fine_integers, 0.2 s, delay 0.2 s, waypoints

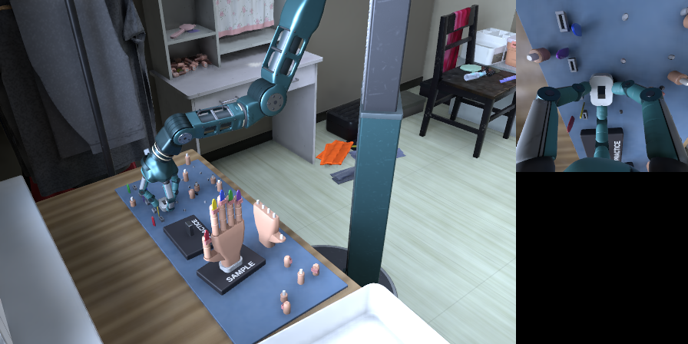R 459 289 25, 0 -1 -100, -98 -21 0, 35, tips 0 -27 151, 22 13 151, -22 13 151. Base. Camera -41 1267 783, 19 -82 -53, -98 -20 -4
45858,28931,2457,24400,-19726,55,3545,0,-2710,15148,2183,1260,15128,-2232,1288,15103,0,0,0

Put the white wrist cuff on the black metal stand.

45376,29445,5215,24400,-19727,54,2120,0,-1675,14775,817,488,14537,-1132,588,14603,5,0,13
